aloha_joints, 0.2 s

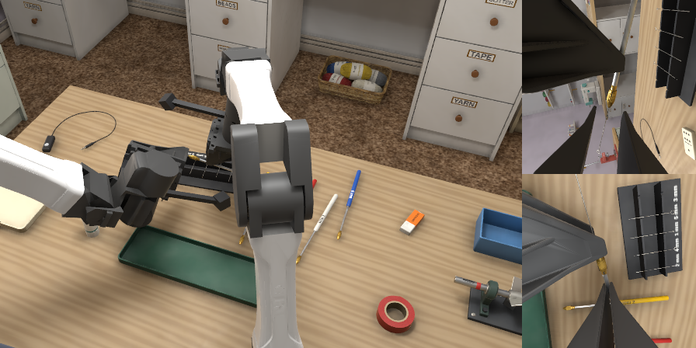R joints 22 24 76 72 84 107, 434 -82 930, 10 15 -98, 99 9 11, 3. L joints 59 17 119 -16 157 99, 420 -33 938, 96 18 -20, -24 29 -93, 26. Camera -261 -332 1642, 68 15 -71, 23 -97 2
[1.033, 0.296, 2.076, -0.273, 2.733, 1.728, 0.35, 0.390, 0.420, 1.320, 1.250, 1.467, 1.873, 0.04]

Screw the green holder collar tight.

[1.000, 0.258, 2.129, -0.338, 2.567, 1.672, 0.35, 0.390, 0.420, 1.320, 1.249, 1.467, 1.873, 0.00]
